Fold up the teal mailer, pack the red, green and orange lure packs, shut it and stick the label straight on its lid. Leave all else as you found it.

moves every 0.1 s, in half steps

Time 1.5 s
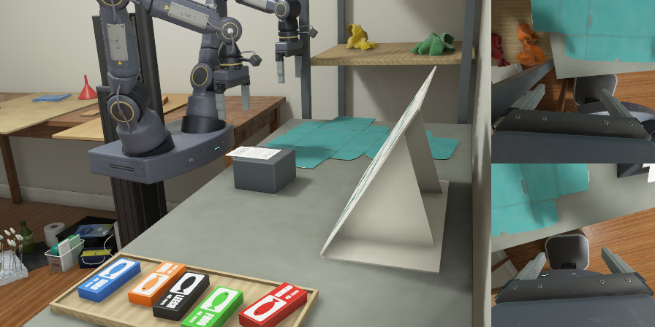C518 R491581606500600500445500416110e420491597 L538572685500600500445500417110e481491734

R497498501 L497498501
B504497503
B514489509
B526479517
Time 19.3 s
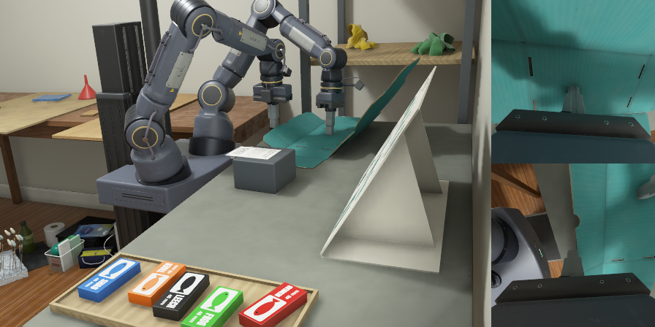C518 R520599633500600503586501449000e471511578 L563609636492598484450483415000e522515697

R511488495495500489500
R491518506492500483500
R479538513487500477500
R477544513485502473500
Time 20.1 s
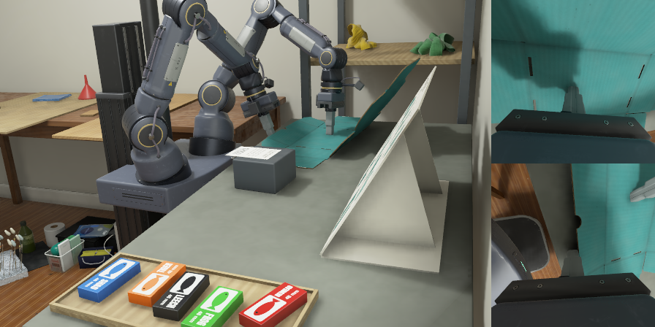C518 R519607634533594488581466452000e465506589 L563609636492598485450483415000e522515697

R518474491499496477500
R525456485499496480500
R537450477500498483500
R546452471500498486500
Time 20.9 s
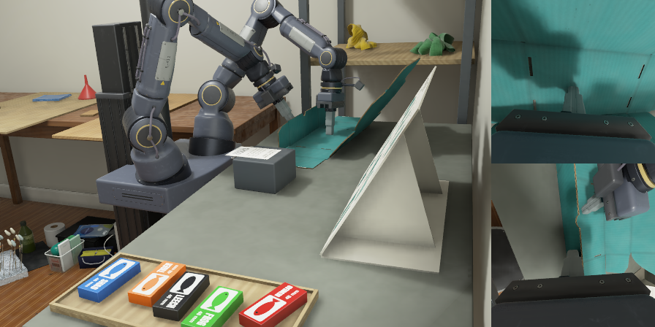C518 R535594625552585492575450456000e457504582 L563609636492598485450483415000e522515697

R551518465
R542524471
R527522478
R513514487
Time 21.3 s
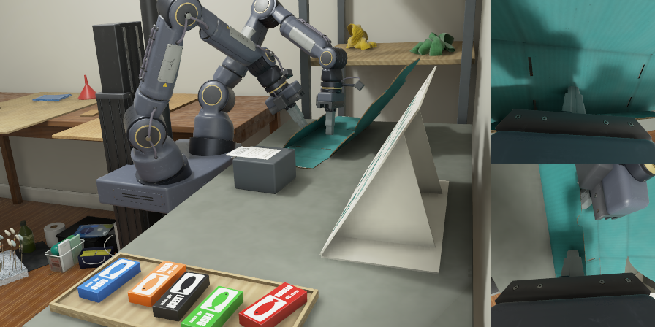C518 R542598620552585492575450456000e462506582 L563609636492598485450483415000e522515697

R506508492
hold
hold
R497500498501502503500
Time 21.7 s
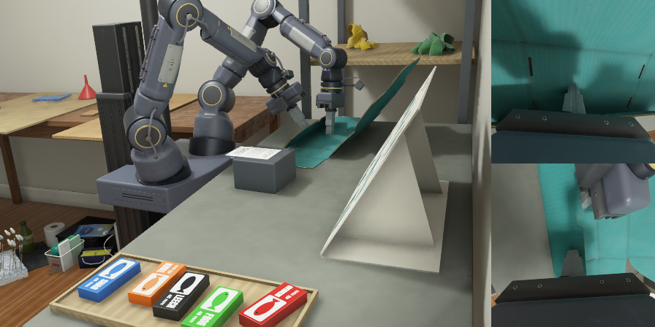C518 R543598620552585492574450456000e463506582 L563609636492598485450483415000e522515697

R480488508508500513500
R459476521519500525500
R447478534526498532500
R440492539529496532500
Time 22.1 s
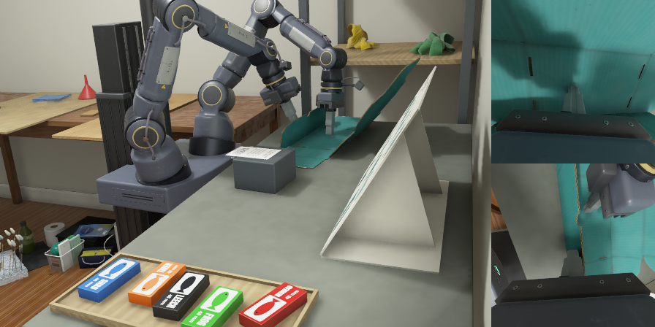C518 R534594625536593505582471451000e461506576 L563609636492598485450483415000e522515697

R429514522532494517500
R421532495532494503500
R423536464532496495500
R436532444530496491500
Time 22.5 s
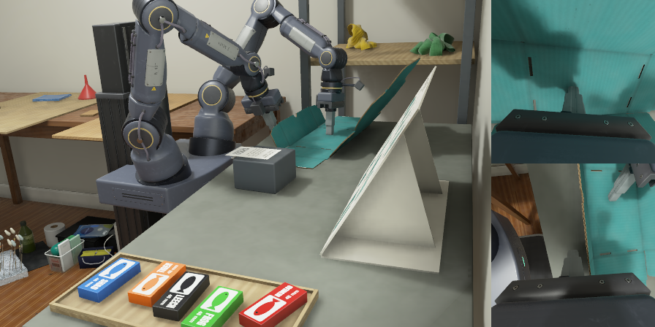C518 R519601622534590527584484449000e450506566 L563609636492598485450483415000e522515697

R451530433529494493500
R464528432526494494500e445518438
R477522445521498495500e462518452
R487514467512498496500
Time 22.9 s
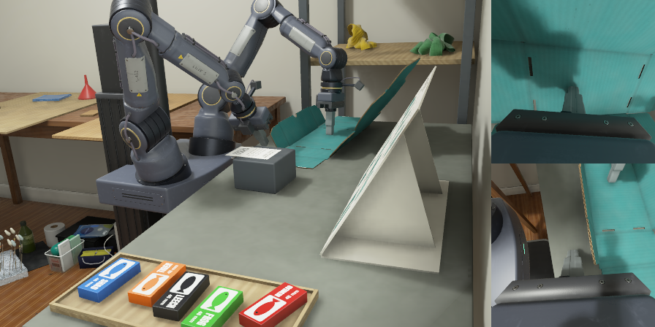C518 R512605610537583543585489449000e438509553 L563609636492599485450483415000e522515697

R494508484
hold
hold
hold
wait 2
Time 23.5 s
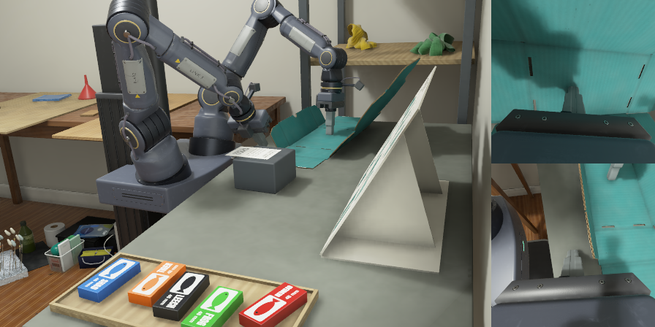C518 R511607608537582545586489449000e437510551 L563609636492599485450483415000e522515697

R502502501
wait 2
R500500500
hold
R505498496
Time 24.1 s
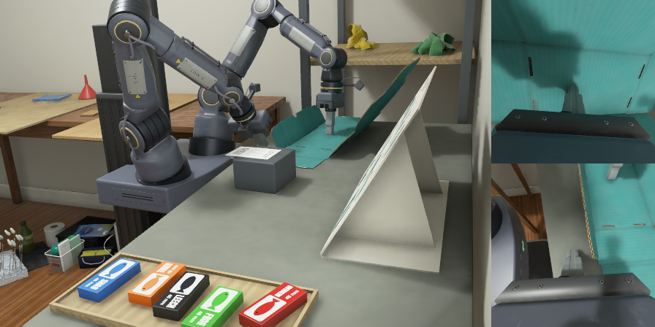C518 R511607608537582545585489449000e437510551 L563609636492599485450483415000e522515697

R529492476
R555484458500498500500
R572478462
R577476483
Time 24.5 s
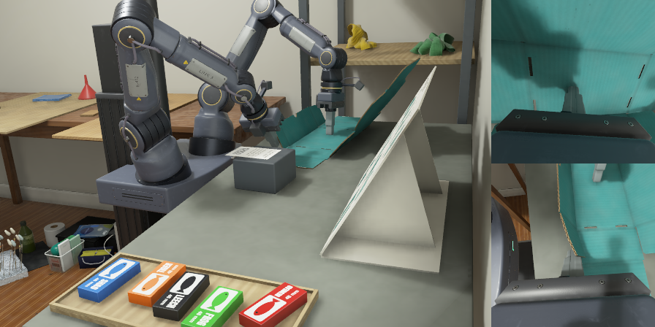C518 R519604602536582545586490450000e441513547 L563609636492599485450483415000e522515697

R579476505498500496500
R572478525
R560484543498502496500
R548492557497502493500
